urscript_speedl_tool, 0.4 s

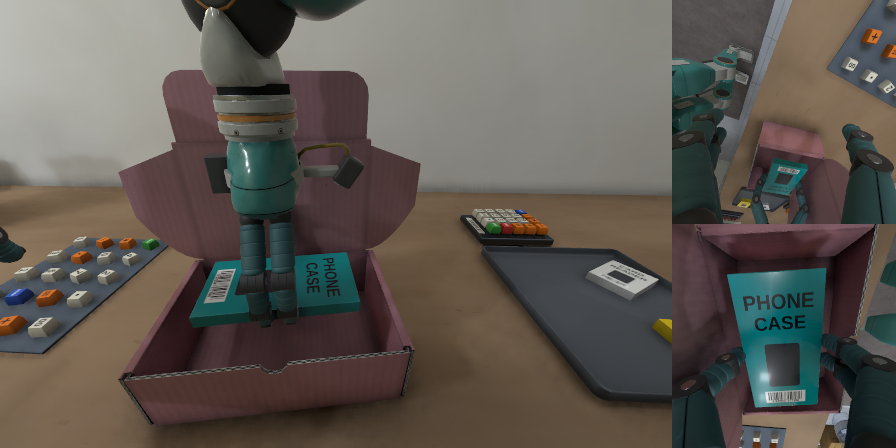R -59 179 214, 1 100 1, 12 1 -99, 80, tips 0 -51 146, 12 46 147, -12 47 147. L -286 131 128, 23 97 8, -34 1 94, 126, tips 0 75 145, 12 -74 147, -12 -74 147. Base. Head 0 28. Camera 275, 0 47 88, 100 0 0

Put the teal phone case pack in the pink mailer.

speedl(in_tool([0.000, -0.001, 0.122, -0.01, 0.00, -0.02]), a=5) # right
rq_move(124) # right
set_thumb([0.000, 0.000, 0.000]) # right
set_index([0.000, 0.000, 0.000]) # right
set_middle([0.000, 0.000, 0.000]) # right
speedl(in_tool([0.000, 0.000, 0.000, 0.00, 0.00, 0.00]), a=5) # left
rq_move(0) # left
set_thumb([0.000, 0.000, 0.000]) # left
set_index([0.000, 0.000, 0.000]) # left
set_middle([0.000, 0.000, 0.000]) # left
set_base([0.000, 0.000, 0.000])
set_head([0.00, 0.00])
